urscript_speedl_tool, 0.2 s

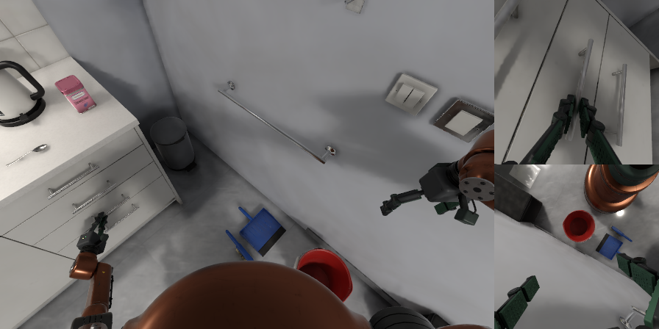R 444 601 237, -1 100 0, -100 -1 -2, 138. L -698 1081 394, -21 36 91, 30 91 -29, 13. Camera 1119, 0 84 54, 100 0 0

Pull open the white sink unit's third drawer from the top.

speedl(in_tool([0.000, 0.000, 0.000, 0.00, 0.00, 0.00]), a=5) # right
rq_move(0) # right
speedl(in_tool([0.000, 0.000, 0.000, 0.00, 0.00, 0.00]), a=5) # left
rq_move(255) # left
